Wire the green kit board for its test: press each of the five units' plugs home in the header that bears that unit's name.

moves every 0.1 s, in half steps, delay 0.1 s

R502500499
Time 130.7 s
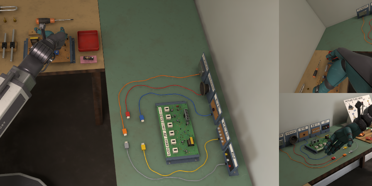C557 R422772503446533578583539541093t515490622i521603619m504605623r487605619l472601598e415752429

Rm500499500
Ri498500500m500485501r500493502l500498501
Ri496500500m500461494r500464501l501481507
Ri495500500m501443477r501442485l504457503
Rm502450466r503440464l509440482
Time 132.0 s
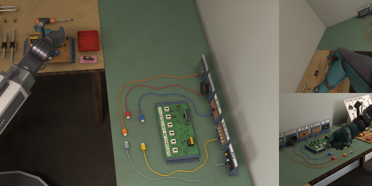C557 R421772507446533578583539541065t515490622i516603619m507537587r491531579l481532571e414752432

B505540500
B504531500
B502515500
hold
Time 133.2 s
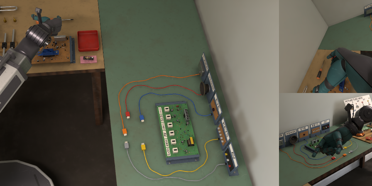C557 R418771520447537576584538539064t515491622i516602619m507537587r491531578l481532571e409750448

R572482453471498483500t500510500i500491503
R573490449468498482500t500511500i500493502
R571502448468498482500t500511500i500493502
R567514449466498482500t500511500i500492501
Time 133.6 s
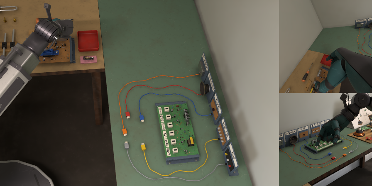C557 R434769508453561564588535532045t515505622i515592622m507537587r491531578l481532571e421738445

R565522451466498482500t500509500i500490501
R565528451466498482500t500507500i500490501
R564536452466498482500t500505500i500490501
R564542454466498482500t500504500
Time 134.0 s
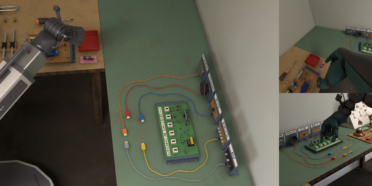C557 R446775499460578548592531526030t515514622i515581623m507537587r491531578l481532571e427736445

R564548454464498483500t500504500i500492500
R564552454465498485500t500506500i500496500
R566554453467498484500t500507500i500495500
R568556453466496482500t500500499i500492499m500500499r500500499l501500499
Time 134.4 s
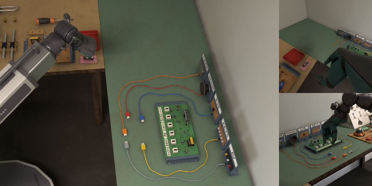C557 R460785488470592526595526520020t515520622i515573623m507537587r491531578l481532571e434739446

R568558453464496483500t501511497i502482497m500498496r500499496l501499497
R568560453465498485500t500502500i500501500m499500500r500500499l501500500
R567560451465498485500m500500501r500500501
R567558451465496485500m500501502
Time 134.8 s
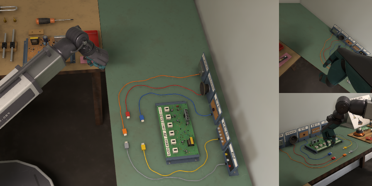C557 R475798477480598502597519517009t515526621i516565622m506536586r491531577l482532569e442747449

R567558451467496484500
R567560449467498484500
R565558449465498485500
R564558452463496485500
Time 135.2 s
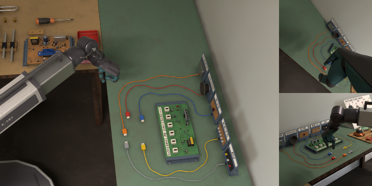C557 R489810465491597477598513515014t515524622i515571623m506536587r491531578l482532571e450758450

R562556452465496485500
R558556453465496485500
R554556456465496485500
R548556462465494485500
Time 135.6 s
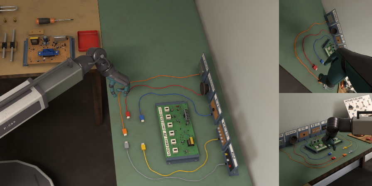C557 R502822455501588453599506515015t515524622i515571623m506537587r491531578l482532571e457771453

R541556468465494487500
R531548475470496489500
R521538484477496492500
R512526492486496493500
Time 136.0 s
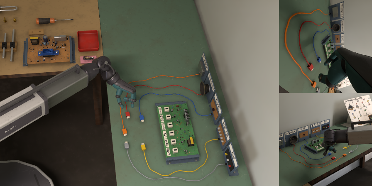C557 R510832448510575434599502517015t515524622i515571623m506537587r491531578l482532571e462787455

R507516496493498496500
hold
hold
hold
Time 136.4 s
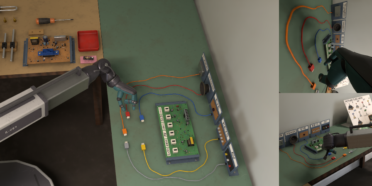C557 R512834447513571431598500518015t515524622i515571623m506537587r491531578l482532571e462792456

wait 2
R498518499500498500500
R494534500502496499500
R496544499502496499500
R498546499t500503500i500497500
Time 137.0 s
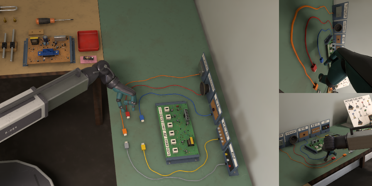C557 R511838447514571431598500519015t515524622i515571623m506537587r491531578l482532571e461795456

R500538500502498499500t500504499i500496499r500500499
R500524500t501510498i501490499m500499497r500499497l501500498
R501510498500500500500t499500500i499500500m500500499r500500499l500501500
Rt500504499i500496499m500499499r500500499l501500500
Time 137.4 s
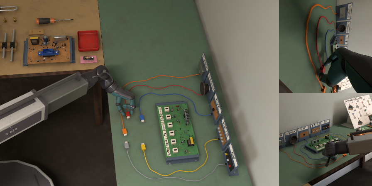C557 R510846447515571432598499521007t515529621i516566622m506536586r492531578l482532570e460802455

R502502499t501498501i500503500m500500502r500500501l500500501
Ri500501500m500500501
Rt501502501
Rt501503501
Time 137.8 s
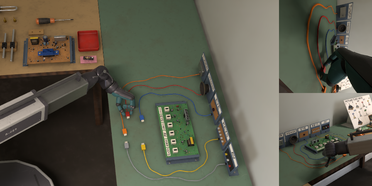C557 R510846447515571431598499521006t514530621i516565622m506536587r492531578l481532570e460802455

Rt501504500
Rt502505500i500499500
Rt502505500
Rt502505500
Rt502505500i500498500
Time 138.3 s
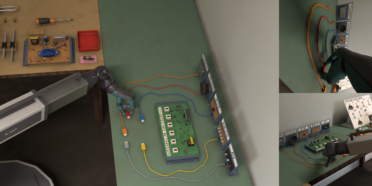C557 R510846447515571431598499521002t513534622i515566623m506536587r492531578l482532570e460802455

Rt502501499i500501500
Rt503507497i501494499m500500499r500500498l501500499
Rt503514494i502487497m500498496r500499496l502499497
Rt504518493i503483496m500498496r500499496l502499496
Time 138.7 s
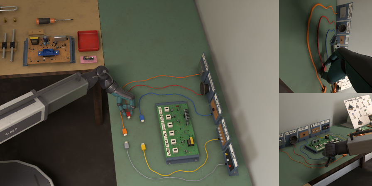C557 R510846447515571431598499521001t513535622i515566623m506536586r492531578l482532570e460802455

Rt503516494m500498496r500499496l502499496
Rm500498496r500499496l502499496
Ri502484496m500498496r500499496l501499496
Rm500499496r500499496l501499496
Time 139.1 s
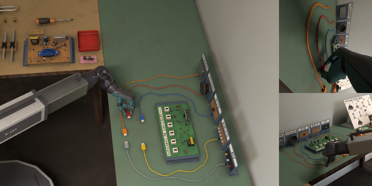C557 R510846447515571431598499520000t514537621i516565623m506534582r492530573l483531565e460802455

Rm500499496r500499496l501500497
R502500499502500499500m500499496r500499496l501500498
R501488498508500498500m500499496r500499496l500500498
R503476497513500494500t503513495i502486497m501499496r500499496
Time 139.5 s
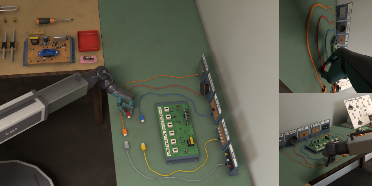C557 R511846447515572432598498520000t514537621i516564623m506532576r492528569l484530560e460802455

R505470496522498490500t502507497i501492498m501499496r500500496l500501499
R509472495531498485500t502505498i501494499m500500497
R511472495533498485500t501506498m500501498l500501499
R513474494534498487500t501507498i501493499
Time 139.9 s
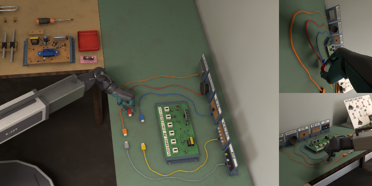C557 R512840447522582447597486520000t514536621i516565623m507532572r492528566l483530558e458796449

R515474494536496486500t500506498i500494499r500501498l501500501
R519476495536494486500t501508498i501492498
R522478496534494487500t501510497i501490498m500500499l501500501
R524478496534494487500t502512496i502488497r499500498
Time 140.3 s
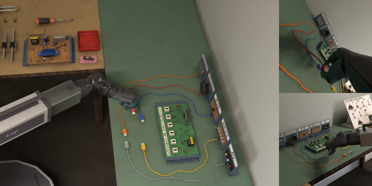C557 R516834447533590473594471517000t514536622i516564623m507532571r493529565l483531557e456791436

R528478495536492488500t502514495i502487497
R532480495537490490500t502515494i502485496
R536482496535488493500t503517493i502483495l500501500
R538482496534488495500
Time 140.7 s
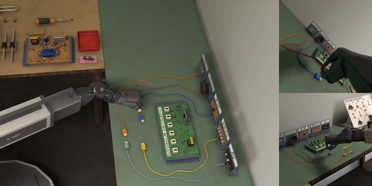C557 R522830448540592496591461515000t514536622i516564622m507532570r492529565l483531557e457790428

R543484497535488499500i502483496
R547488498535486501500l501500500
R549490497535484505500
R551492498534484510500
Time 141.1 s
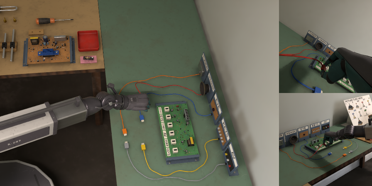C557 R531827448539589523589457513000t514536622i516563622m507532570r492529564l483531556e465790418

R556494499531486514500
R556496499530486519500
R552500500529486521500
R550502501527488524500
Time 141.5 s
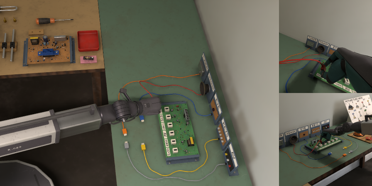C557 R542825448526585546593465513000t514536622i516563622m507532570r492529564l483531556e480790409

R546506502524490529500
R542510503522490529500
R540514502520492530500
R535516499519496530500
